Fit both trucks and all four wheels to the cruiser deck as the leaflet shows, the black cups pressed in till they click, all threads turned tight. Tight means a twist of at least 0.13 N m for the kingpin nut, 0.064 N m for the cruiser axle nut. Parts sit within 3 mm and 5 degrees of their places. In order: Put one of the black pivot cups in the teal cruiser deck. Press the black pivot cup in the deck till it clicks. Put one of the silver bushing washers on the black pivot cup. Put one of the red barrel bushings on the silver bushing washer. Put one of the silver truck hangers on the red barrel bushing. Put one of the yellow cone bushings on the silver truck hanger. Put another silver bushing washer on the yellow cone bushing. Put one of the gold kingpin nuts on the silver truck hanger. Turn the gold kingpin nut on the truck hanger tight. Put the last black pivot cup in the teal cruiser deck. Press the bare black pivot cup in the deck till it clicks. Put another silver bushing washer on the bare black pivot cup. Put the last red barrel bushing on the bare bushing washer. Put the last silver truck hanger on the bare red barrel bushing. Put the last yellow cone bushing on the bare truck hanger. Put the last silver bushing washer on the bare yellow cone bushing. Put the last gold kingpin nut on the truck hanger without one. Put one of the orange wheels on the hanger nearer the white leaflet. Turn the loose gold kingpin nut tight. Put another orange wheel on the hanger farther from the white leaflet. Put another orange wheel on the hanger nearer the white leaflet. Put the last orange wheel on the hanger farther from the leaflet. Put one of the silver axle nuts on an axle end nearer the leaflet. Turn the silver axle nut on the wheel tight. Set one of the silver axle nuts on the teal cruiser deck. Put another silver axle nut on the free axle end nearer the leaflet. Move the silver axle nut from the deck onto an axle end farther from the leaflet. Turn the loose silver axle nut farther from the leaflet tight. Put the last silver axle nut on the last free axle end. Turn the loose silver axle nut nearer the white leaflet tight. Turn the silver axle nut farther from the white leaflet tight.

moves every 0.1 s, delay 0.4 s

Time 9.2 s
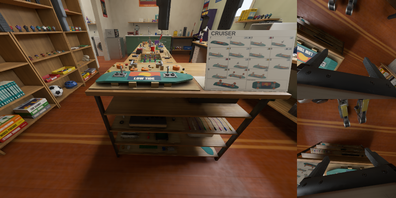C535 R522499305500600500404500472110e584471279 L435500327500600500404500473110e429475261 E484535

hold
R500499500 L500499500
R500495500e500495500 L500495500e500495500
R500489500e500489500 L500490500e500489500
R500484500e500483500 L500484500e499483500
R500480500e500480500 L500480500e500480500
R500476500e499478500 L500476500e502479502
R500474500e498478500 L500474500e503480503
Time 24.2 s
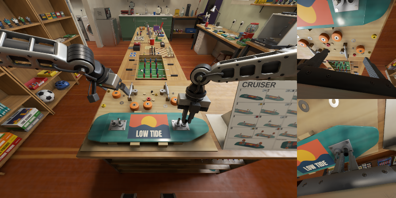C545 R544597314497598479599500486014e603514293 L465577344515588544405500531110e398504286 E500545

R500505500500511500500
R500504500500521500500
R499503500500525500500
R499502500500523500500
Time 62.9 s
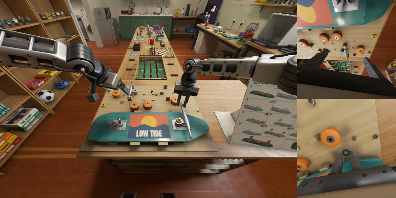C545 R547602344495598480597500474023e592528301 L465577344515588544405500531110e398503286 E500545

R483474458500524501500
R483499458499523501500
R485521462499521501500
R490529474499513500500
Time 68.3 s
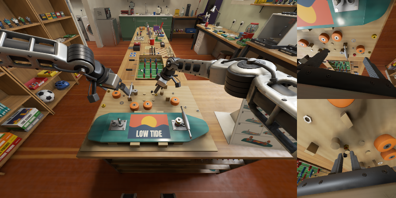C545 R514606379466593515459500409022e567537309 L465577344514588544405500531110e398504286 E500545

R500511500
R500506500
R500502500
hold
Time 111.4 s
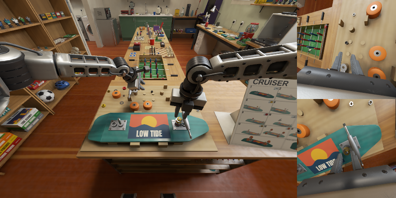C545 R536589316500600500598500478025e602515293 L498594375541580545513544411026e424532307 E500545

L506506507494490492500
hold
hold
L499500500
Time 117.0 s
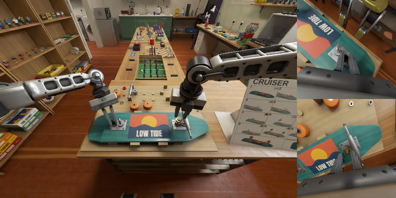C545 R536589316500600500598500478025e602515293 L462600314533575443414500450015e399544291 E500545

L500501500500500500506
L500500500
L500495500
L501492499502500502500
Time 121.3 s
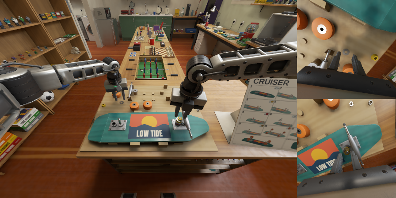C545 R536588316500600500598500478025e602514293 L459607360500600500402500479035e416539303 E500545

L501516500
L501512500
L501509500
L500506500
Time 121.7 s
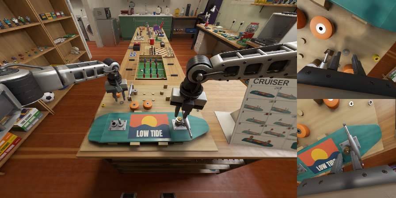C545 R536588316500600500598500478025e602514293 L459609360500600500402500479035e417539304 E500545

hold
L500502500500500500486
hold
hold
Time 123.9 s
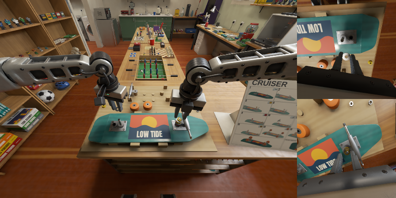C545 R536590316500600500598500478025e602515294 L467589323500600501405500531024e401529295 E500545

hold
L500501500
L501506499
L501511499500502500500
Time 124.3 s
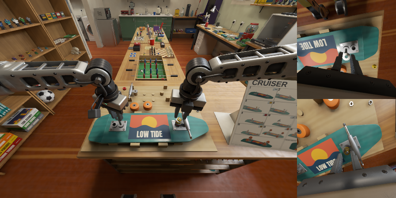C545 R536590316500600500598500478025e602515294 L469590315500600501408500539024e400530294 E500545

L501510500500511500500
L500505501500520500500
L500503500500524500500
L500503500500524500500
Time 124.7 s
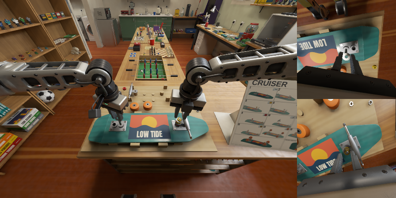C545 R536590316500600500598500478025e602515294 L469591314500600500408500538024e400531294 E500545

L500502500500515500500
hold
hold
L500509500500500500500
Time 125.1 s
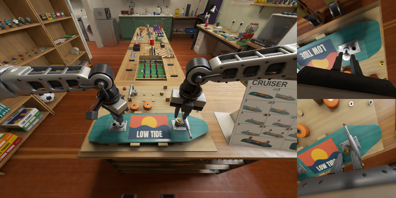C545 R536590316500600500598500478025e602515294 L469594315500600500420500560024e400532294 E500545

L500517500
L500520500
L500519500
L500513500
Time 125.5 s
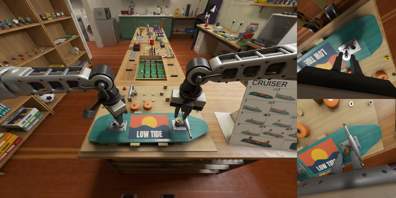C545 R536590316500600500598500478025e602515294 L469594315500600500429500570024e400532294 E500545

L500505500
L500501501
L500501500500500500507
hold
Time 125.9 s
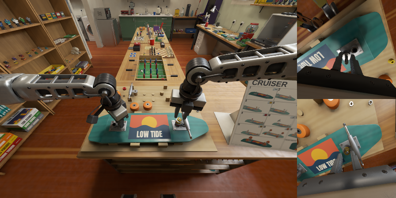C545 R536590316500600500598500478025e602515294 L469603314500600500429500570024e401537294 E500545

hold
hold
L500498500
L500488500
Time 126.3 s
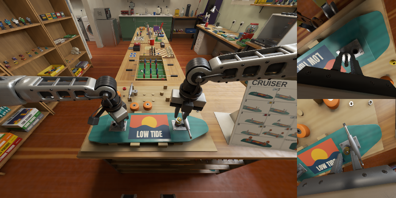C545 R536590316500600500598500478025e602515294 L469604315500600500429500570028e401537294 E500545

L500476501
L500471500
L500472500500500500503
L500483500
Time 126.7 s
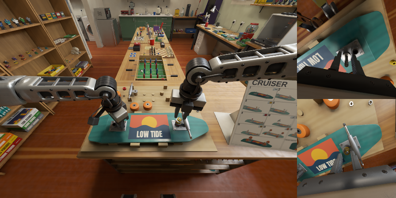C545 R536590316500600500598500478025e602515294 L469603314500600500429500570031e401537294 E500545

L499494502
L498495510501496499500
L497492522502488498500e499494500
L496492533504471495500e497496498
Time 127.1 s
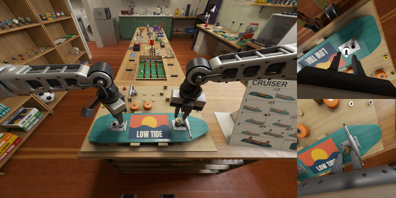C545 R536590316500600500598500478025e602515294 L469591315500600500429500570034e400531294 E500545

L495495540506456492500e496499497
L494498543506449489500
L495500544505447487500
L495503544504447485500
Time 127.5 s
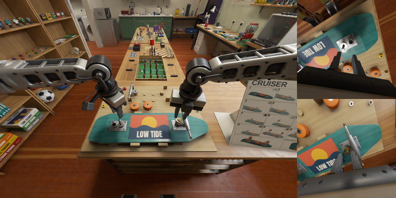C545 R536590316500600500598500478025e602515294 L468588323503600504415501553034e399530294 E500545

L495505544502448484500
L494507543501449482500
L495508543500449480500
L495509542499450478500
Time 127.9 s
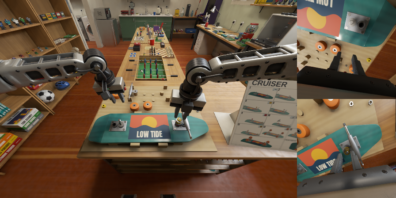C545 R536590316500600500598500478025e602515294 L466588340512598516402514488034e398531293 E500545

L496510542498451476500e505513502
L495511542496452474500e507512504
L496512541495453472500
L496515540494455471500
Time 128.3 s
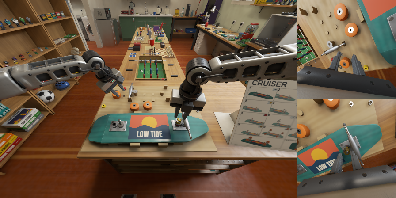C545 R536590316500600500598500478025e602515294 L463591359522593529445537425034e399537293 E500545

L496516539493456469500
L496519538491457467500
L497520535491461469500
L498519526495476480500
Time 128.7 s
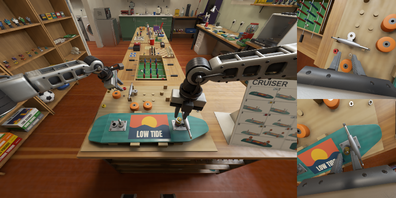C545 R536590316500600500598500478025e602515294 L461597379532584544532534412034e403544295 E500545

L499515517
L500508508500499499500
hold
hold
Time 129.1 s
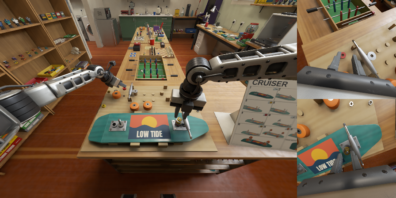C545 R536590316500600500598500478025e602515294 L459604392539575553579502439034e409551297 E500545

hold
hold
L500507501
L500513501
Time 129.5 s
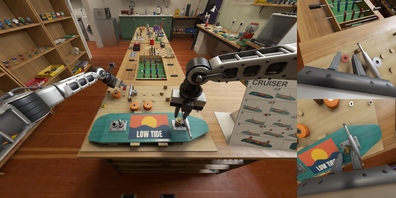C545 R536590316500600500598500478025e602515294 L459607395540574554581500441034e414554298 E500545

L501515501
L500513501
L500509500
L501505500
L500503500
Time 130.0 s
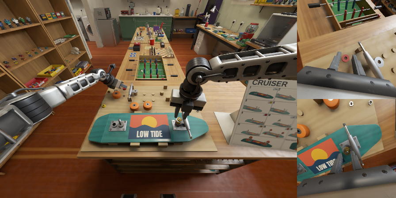C545 R536590316500600500598500478025e602515294 L459610396540574554581500441034e415555299 E500545

hold
hold
L499501500500500500466
hold
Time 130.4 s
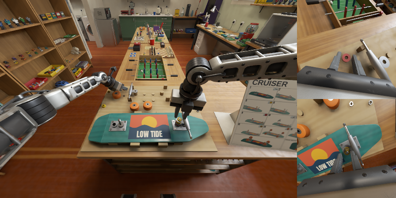C545 R536590316500600500598500478025e602515294 L459614396540574554581500441034e417557299 E500545

hold
L500501500
hold
hold
L500495500
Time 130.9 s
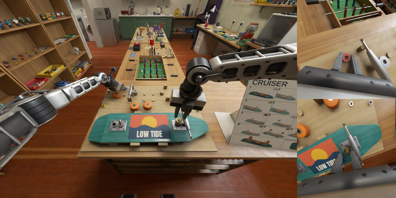C545 R536590316500600500598500478025e602515294 L459614396540574554581500441023e417557299 E500545

L501489497499502502500
L503484485498512507500
L506483469496524513500
L507482454493535517500
L509481443492544518500
L509481438491549516500
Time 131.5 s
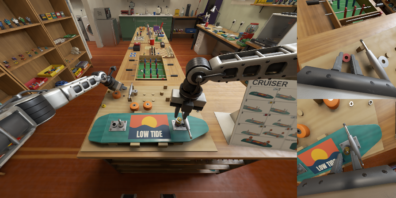C545 R536590316500600500598500478025e602515294 L459612395539575553580500440022e416556299 E500545

L509482437490551512500
L509482437490552506500
L509482436489552502500
L508482436488551497500
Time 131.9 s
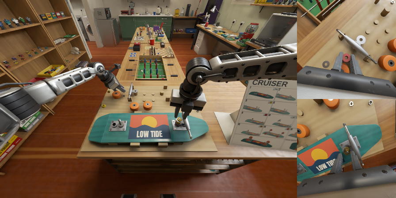C545 R536590316500600500598500478025e602515294 L462604377540587527542509410022e409549297 E500545

L509483435487551493500
L509484435486550488500
L508485438485547485500e505504502
L506489451487536486500e504498503
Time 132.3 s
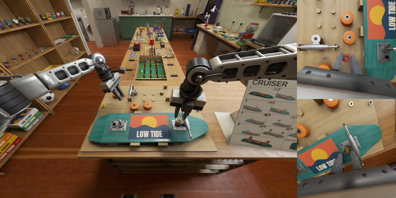C545 R536590316500600500598500478025e602515294 L465597350534593486467497405022e407544298 E500545

L504493466490525489500e503494503
L503496482494513494500e502495502
L502499494
hold
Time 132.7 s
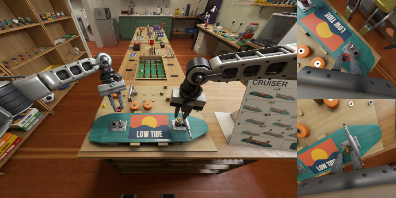C545 R536590316500600500598500478025e602515294 L469590323522582447412494453022e408545298 E500545

L500500500
L500501500
L500506500
L499510500500501500500
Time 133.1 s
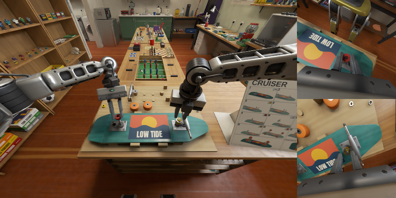C545 R536590316500600500598500478025e602515294 L470588313516575435403499474022e409544299 E500545

L499509500500507500500e506498504
L499505500500513500500e512490509
L500503500500516500500e515488510
L499503500500515500500e514489509
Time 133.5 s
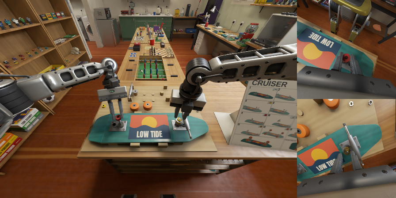C545 R536590316500600500598500478025e602515294 L470590313517574435403499474022e409544299 E500545

L499502500500509500500
L500500500500503500500
hold
hold
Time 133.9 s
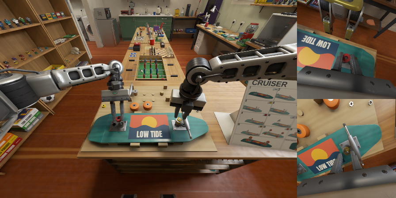C545 R536590316500600500598500478025e602515294 L469592313504574433400500493022e413542302 E500545

L500508500
L500516500
L500520500
L500518500
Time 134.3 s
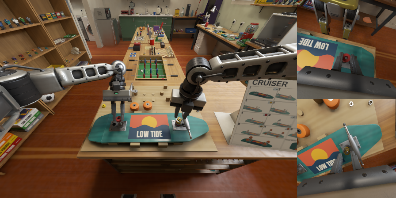C545 R536590316500600500598500478025e602515294 L469592313501574433400500498022e416540303 E500545

L500512500
L500506500
hold
L500501500500500500510
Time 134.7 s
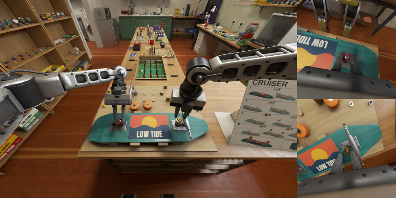C545 R536590316500600500598500478025e602515294 L469600313501574433400500498022e417543303 E500545

L500501500500500500508
hold
hold
L500498500
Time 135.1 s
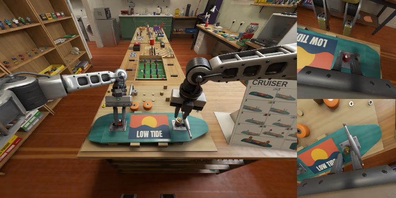C545 R536590316500600500598500478025e602515294 L469601313501574433400500498022e417544303 E500545

L500488500
L500477500
L500472500e496480501
L500472502e498475502
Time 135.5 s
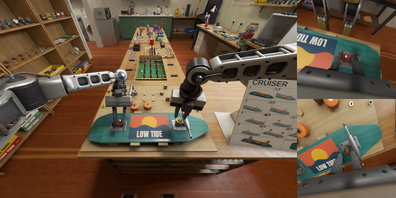C545 R536590316500600500598500478025e602515294 L469601313501574433400499498030e417544303 E500545

L501471512502500500500e505474505
Re500501500 L501472525506500500500e510472506
L502475543516500500500e513471506
L503481559526500500500e514474505
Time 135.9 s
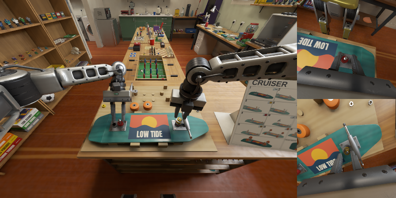C545 R536590316500600500598500478025e602515294 L469592314501574433400500498030e416540303 E500545

L503490568532501500500e513481504
L503500571533501501500e513488503
L503510572533500501500e513497504
L503519571533500500500e509506503
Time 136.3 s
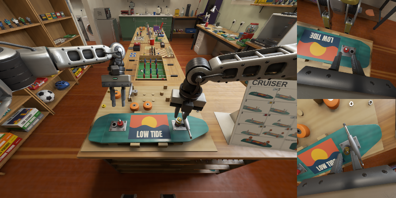C545 R536590316500600500598500478025e602515294 L470580331501587451400500498030e420525305 E500545

L502528566533501500500e505513503
L502534559530501500500
L502533542519500500500
L502527524
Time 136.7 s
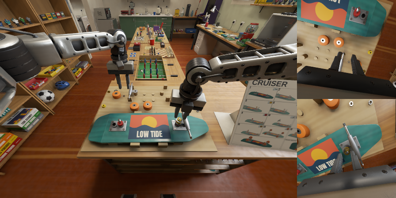C545 R536590316500600500598500478025e602515294 L471581358500600492400500499030e425522307 E500545

L501516510
hold
hold
hold
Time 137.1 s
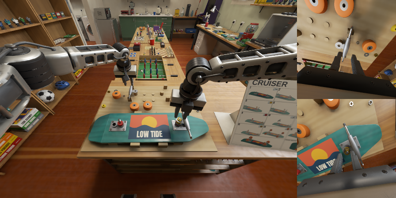C545 R536590316500600500598500478025e602515294 L472594379500597525400500499030e429528308 E500545

L500501500
hold
L500506500
L500514500500501500500
L501520501
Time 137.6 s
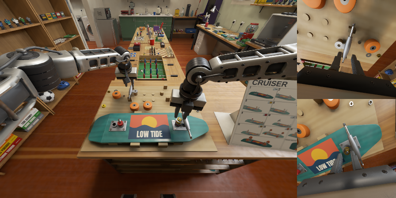C545 R536590316500600500598500478025e602515294 L472597381500597526400500499030e431531309 E500545

L501520501
L501516500
L500509500
L500505500
